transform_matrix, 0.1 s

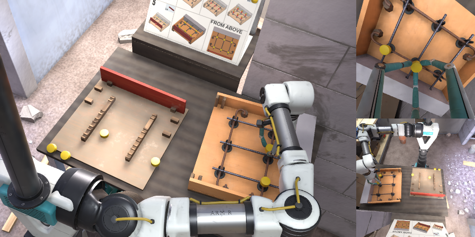R 542 -504 110, 0 1 -100, 100 7 0, 26, tips 0 -18 199, 18 10 199, -17 10 199. Base. Camera -236 -400 1243, 55 16 -82, 37 -93 6
matrix: -0.075 0.997 -0.004 0.542 0.997 0.075 0.009 -0.504 0.009 -0.004 -1.000 0.110; gripper: 0.026; thumb: 0.000 -0.018 0.199; index: 0.018 0.010 0.199; middle: -0.017 0.010 0.199
base: 0.000 0.000 0.000

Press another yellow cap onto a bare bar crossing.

matrix: -0.075 0.997 0.001 0.546 0.997 0.075 -0.001 -0.516 -0.001 0.001 -1.000 0.101; gripper: 0.012; thumb: 0.000 -0.009 0.196; index: 0.004 0.003 0.194; middle: -0.002 0.005 0.194
